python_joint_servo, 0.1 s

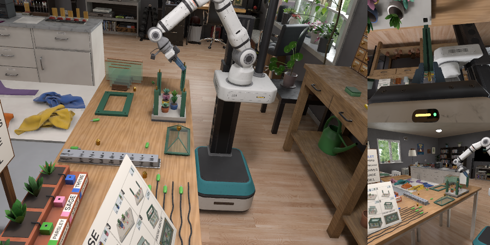R joints 74 29 102 11 92 12, 206 -355 201, -1 69 -72, -100 -1 0, 21. Torso joints 534. Base. Camera 1712 -427 733, -86 6 -50, 2 100 8
arm.servo_j([1.288, 0.503, 1.781, 0.186, 1.605, 0.209])
arm.gripper.move(0.021)
torso.move(0.534)
base.move(0.000, 0.000, 0.000)

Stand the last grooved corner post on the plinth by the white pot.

arm.servo_j([1.293, 0.545, 1.791, 0.197, 1.568, 0.203])
arm.gripper.move(0.010)
